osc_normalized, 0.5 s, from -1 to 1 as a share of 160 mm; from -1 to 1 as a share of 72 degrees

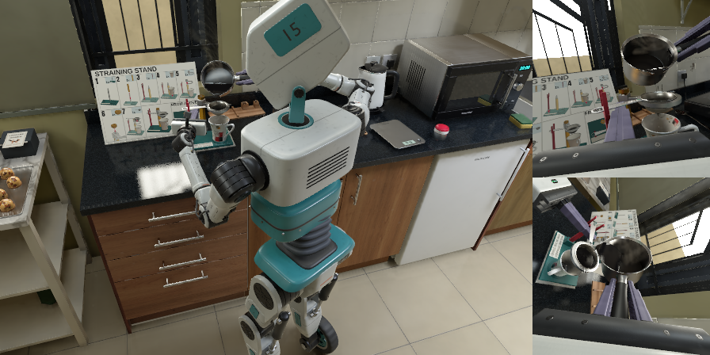R 607 -223 1181, 88 24 -42, 48 -38 79, 26. L 673 -45 1071, 71 -70 0, -70 -71 0, 0. Base. Camera -581 708 1850, 58 -53 -62, -66 -75 3

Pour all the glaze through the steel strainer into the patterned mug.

[0.000, 0.000, 0.000, 0.000, 0.000, 0.000, 0.98, 0.000, 0.000, 0.000, 0.000, 0.000, 0.000, 1.00, 0.000, 0.000, 0.000]
